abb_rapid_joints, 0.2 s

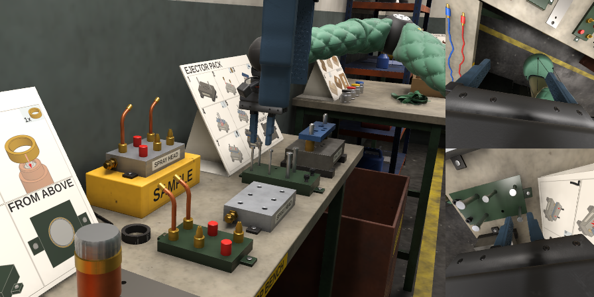R joints 126 56 -119 118 -72 83 -24, 662 -280 97, 0 0 -100, 98 -17 0, 28. L joints 148 73 -109 115 -58 116 -133, 515 453 351, 0 0 -100, 0 -100 0, 110. Torso joints 505. Camera 465 835 403, 25 -93 -28, -96 -27 4
T_ROB_R: MoveAbsJ [126.4,56.0,-118.6,117.9,-71.9,83.3,-24.0], vmax, fine, tool0;
T_ROB_R: g_MoveTo 28.4;
T_ROB_L: MoveAbsJ [147.9,73.4,-108.8,115.3,-58.4,115.7,-133.4], vmax, fine, tool0;
T_ROB_L: g_MoveTo 110.0;
Set_torso [504.7];

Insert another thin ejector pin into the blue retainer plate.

T_ROB_R: MoveAbsJ [126.4,56.0,-118.6,118.0,-71.9,83.3,-24.0], vmax, fine, tool0;
T_ROB_R: g_MoveTo 0.4;
